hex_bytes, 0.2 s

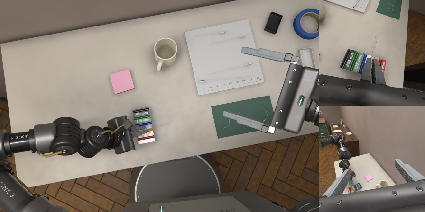R 145 523 105, -88 34 34, 23 -31 92, 110. L -65 979 36, 64 75 19, 28 0 -96, 5. Camera 1886, -1 99 12, 100 1 0

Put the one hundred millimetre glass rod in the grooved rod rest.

8027FE8038008008000006EB8B176978380189CFFC
